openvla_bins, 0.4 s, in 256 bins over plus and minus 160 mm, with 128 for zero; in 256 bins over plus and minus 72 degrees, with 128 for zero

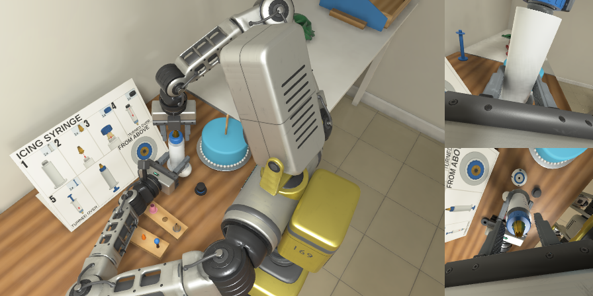R -130 -34 1002, -6 60 80, 100 -3 9, 52. L -133 24 1093, 54 -61 58, 84 46 -29, 45. Base. Camera 1915, 6 -61 -79

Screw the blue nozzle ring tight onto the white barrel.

128 128 128 133 74 56 120 129 128 127 127 133 135 80 128 128 128
